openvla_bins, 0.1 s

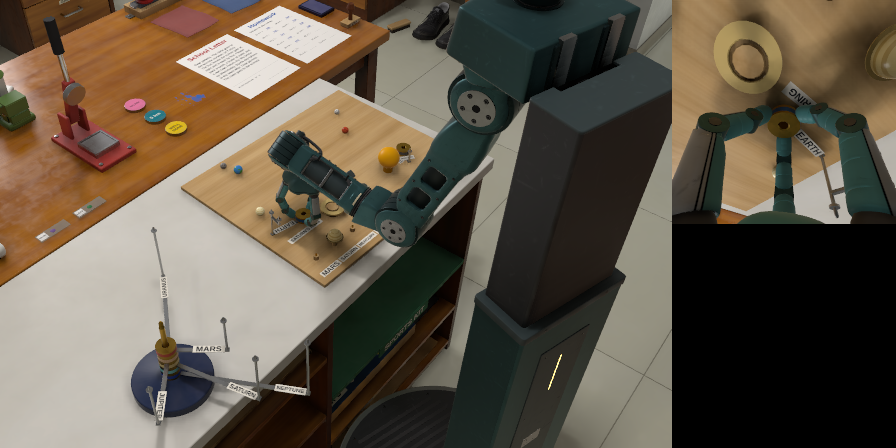R -72 -24 1681, -7 69 72, -53 58 -62, 30, tips 0 -23 152, 20 12 152, -21 12 152. Base. Camera 1167, 2 -73 -69

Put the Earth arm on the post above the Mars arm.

128 122 122 128 128 128 27 128 128 128 128 128 128 128 128 128 128 128 128
